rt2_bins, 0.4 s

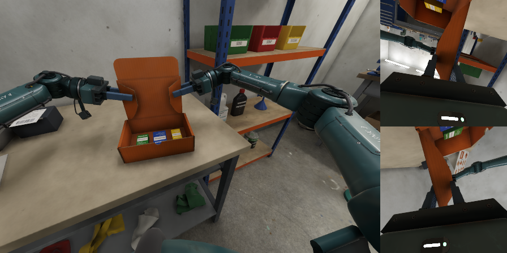R 586 -79 1022, -2 97 -25, -100 0 6, 32. L 588 82 1024, -1 -97 -25, 100 1 -6, 31. Base. Camera 114 -21 1213, 78 -19 -60, -24 -97 0

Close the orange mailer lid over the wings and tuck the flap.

0 126 130 128 128 128 128 216 126 127 128 128 128 128 255 128 128 128
